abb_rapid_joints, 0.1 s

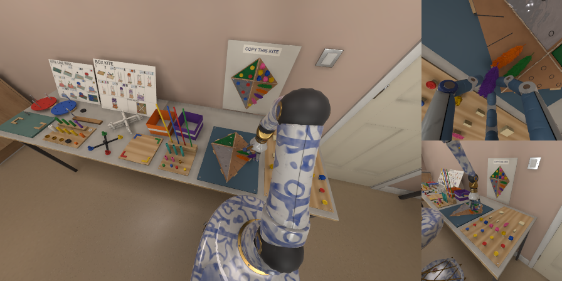R joints -12 36 -9 112 11 33 -16, 487 34 813, 0 0 -100, 98 20 0, 27, tips 0 -26 147, 15 8 146, -18 10 146. Torso joints 504. Base. Camera 12 170 1520, 58 15 -80, 25 -97 0
MoveAbsJ [-12.1,35.6,-9.4,112.4,10.6,32.7,-16.1], vmax, fine, tool0;
g_MoveTo 26.9;
Set_thumb [0.0,-26.4,146.6];
Set_index [15.0,8.1,145.6];
Set_middle [-18.1,10.4,146.2];
Set_torso [503.9];
Set_base [0.0,0.0,0.0];

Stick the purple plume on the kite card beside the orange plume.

MoveAbsJ [-20.1,35.5,-14.5,115.1,16.7,31.1,-1.5], vmax, fine, tool0;
g_MoveTo 11.8;
Set_thumb [0.0,-15.1,142.5];
Set_index [15.0,2.8,144.3];
Set_middle [-12.9,1.3,142.6];
Set_base [0.1,0.2,0.0];
